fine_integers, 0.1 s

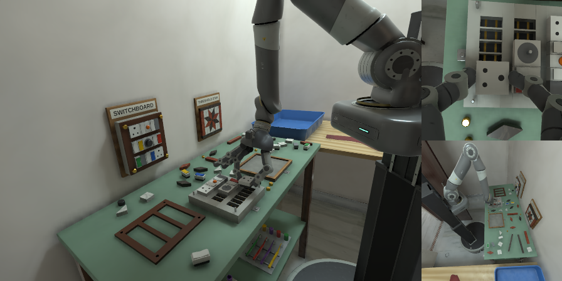R 427 -83 902, 35 38 -85, 78 -63 4, 40, tips 0 -32 176, 30 126 156, 0 32 177, -30 126 155. Base. Camera 532 602 1291, 2 -94 -33, -100 0 -8
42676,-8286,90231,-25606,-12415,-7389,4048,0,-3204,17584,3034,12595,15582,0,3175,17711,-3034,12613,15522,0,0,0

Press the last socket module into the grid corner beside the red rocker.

42709,-8246,90841,-25604,-12415,-7394,2547,0,-2375,17383,3034,12863,15314,0,2065,17454,-3034,12623,15511,1,-1,1
